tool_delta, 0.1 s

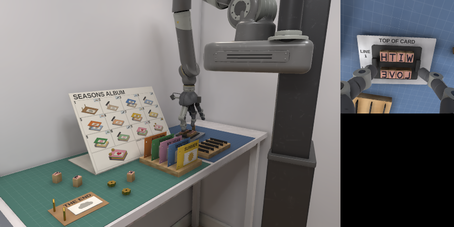R 97 306 1200, 1 100 2, 50 -3 86, 79, tips 0 -51 177, 30 125 157, 0 51 180, -30 125 157. Base. Camera 1176, 0 20 98, 100 -1 0

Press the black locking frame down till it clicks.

R500501493500500500499t500499499i500500500m500499498r500500500 B500500500
